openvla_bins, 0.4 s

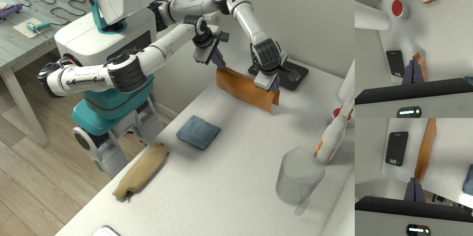R 167 -204 1232, 44 35 83, -44 89 -14, 2. L 342 -109 1139, 35 30 89, -49 86 -9, 3. Base. Camera 1837, -3 -68 -74

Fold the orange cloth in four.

125 136 130 128 128 128 0 125 135 130 128 128 128 12 128 128 128
